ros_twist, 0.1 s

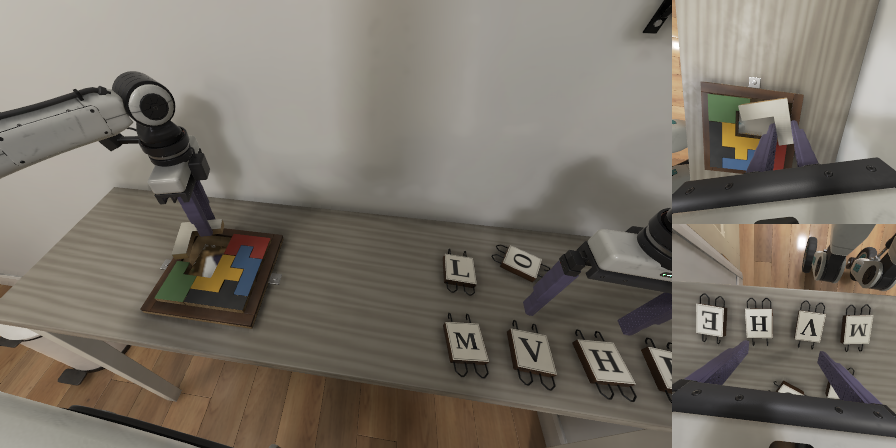R 427 -308 834, 0 0 -100, 0 100 0, 128. L 477 370 823, 0 0 -100, 94 35 0, 26. Base. Camera 147 18 1263, 66 15 -74, 23 -97 0

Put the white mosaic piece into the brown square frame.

right_twist: {linear: {x: 0.000, y: 0.000, z: 0.000}, angular: {x: 0.00, y: 0.00, z: 0.00}}
right_gripper: {position: 0.128}
left_twist: {linear: {x: -0.001, y: -0.036, z: -0.029}, angular: {x: -0.03, y: 0.00, z: -0.58}}
left_gripper: {position: 0.014}
cmd_vel: {linear: {x: 0.000, y: 0.000}, angular: {z: 0.00}}
